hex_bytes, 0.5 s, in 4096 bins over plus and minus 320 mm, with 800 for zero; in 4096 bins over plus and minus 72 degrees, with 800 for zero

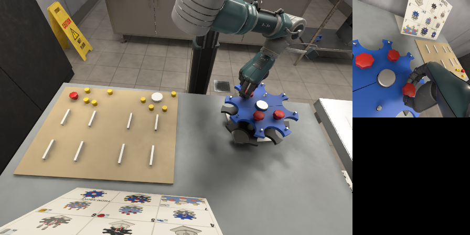R 287 456 455, 7 100 5, -75 8 -66, 27, tips 14 25 124, 24 66 125, 6 67 125, -10 43 56, -22 42 51. Base. Camera 611, 3 81 59, 100 -4 0

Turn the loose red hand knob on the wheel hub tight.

8058037FA8037E567CAD27E875782B809851815805853819800800800800800800800800800
